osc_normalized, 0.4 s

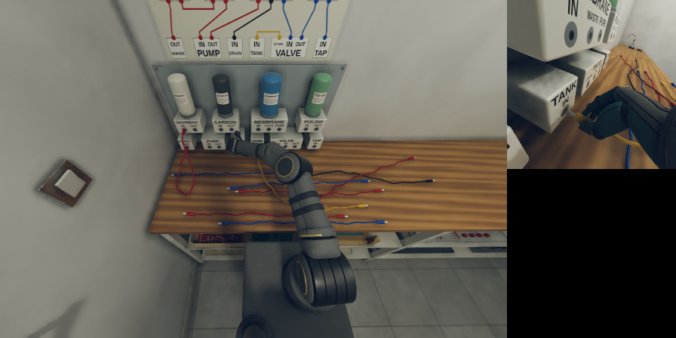R 639 137 882, 52 2 -85, 3 -100 0, 9, tips 14 29 104, 20 50 106, 5 51 105. Base. Head 0 52. Camera 15 159 1536, 61 0 -79, 0 -100 0

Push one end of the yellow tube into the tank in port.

[0.017, 0.011, 0.013, -0.002, -0.027, -0.041, 1.00, 0.000, 0.000, 0.000, 0.000, 0.000, 0.000, 0.000, 0.000, 0.000, 0.000, 0.000, 0.000, 0.000, 0.000]
